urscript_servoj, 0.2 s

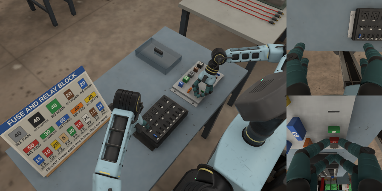R joints 53 93 -66 127 -72 64 28, 350 -261 46, 0 47 -89, -100 1 0, 14, tips 19 -15 130, 19 15 130, -19 6 128, -19 -6 128. L joints 121 57 -92 117 -64 103 -27, 379 202 254, 0 0 -100, 0 -100 0, 112, tips 19 66 131, 19 -66 131, -19 -66 131, -19 66 131. Torso joints 696. Base. Camera 96 441 1026, 39 -42 -82, -75 -66 -2
servoj([0.9251, 1.6187, -1.1527, 2.2145, -1.2524, 1.1128, 0.4829]) # right
rq_move(224) # right
set_thumb([0.019, -0.015, 0.130]) # right
set_index([0.019, 0.015, 0.130]) # right
set_middle([-0.019, 0.006, 0.128]) # right
set_ring([-0.019, -0.006, 0.128]) # right
servoj([2.1169, 0.9927, -1.6128, 2.0351, -1.1108, 1.8026, -0.4796]) # left
rq_move(0) # left
set_thumb([0.019, 0.066, 0.131]) # left
set_index([0.019, -0.066, 0.131]) # left
set_middle([-0.019, -0.066, 0.131]) # left
set_ring([-0.019, 0.066, 0.131]) # left
set_torso([0.696])
set_base([0.000, 0.000, 0.0000])

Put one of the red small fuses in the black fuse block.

servoj([0.9377, 1.6244, -1.1373, 2.2224, -1.2385, 1.1319, 0.4927]) # right
rq_move(255) # right
set_thumb([0.019, 0.000, 0.124]) # right
set_index([0.019, -0.008, 0.119]) # right
set_middle([-0.019, -0.009, 0.119]) # right
set_ring([-0.019, 0.009, 0.119]) # right
set_base([0.000, 0.000, 0.0001])
